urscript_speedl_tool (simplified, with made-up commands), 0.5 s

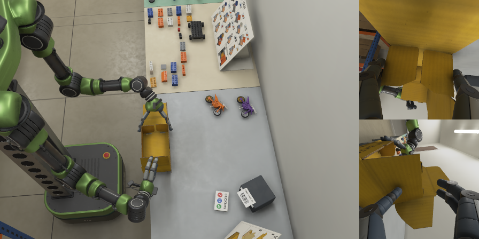R -147 1455 595, 26 -7 96, -1 -100 -7, 71, tips 0 -44 145, 12 44 146, -12 43 147. L -162 1568 828, 1 58 -81, 100 6 6, 126, tips 0 77 144, 12 -75 146, -12 -79 145. Base. Camera 2419, -2 87 49, 100 3 0

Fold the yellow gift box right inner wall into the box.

right: speedl(in_tool([0.000, -0.096, -0.001, 0.25, 0.01, -0.06]), a=5)
right: rq_move(107)
right: set_thumb([0.000, -0.003, 0.000])
right: set_index([0.000, 0.002, 0.000])
right: set_middle([0.000, 0.002, 0.000])
left: speedl(in_tool([0.000, 0.000, 0.001, 0.00, 0.00, 0.00]), a=5)
left: rq_move(8)
left: set_thumb([0.000, 0.000, 0.000])
left: set_index([0.000, 0.000, 0.000])
left: set_middle([0.000, 0.000, 0.000])
set_base([0.000, 0.000, 0.000])
